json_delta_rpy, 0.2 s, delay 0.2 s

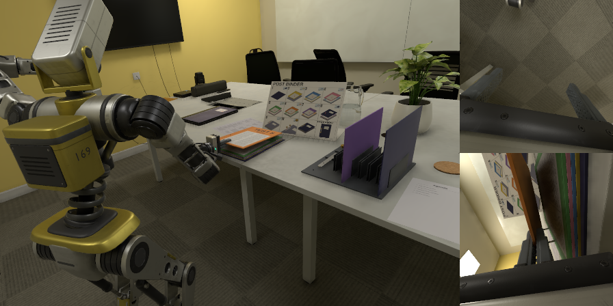R 645 -193 60, 88 -46 -7, -6 3 -100, 4. L 364 301 274, 0 0 -100, 0 100 0, 110. Base. Camera -517 -634 548, 86 32 -40, 31 -95 -10

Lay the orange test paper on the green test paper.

{"right": {"position": {"x": 0.3, "y": 0.0, "z": -6.1}, "grip": 0.00}}
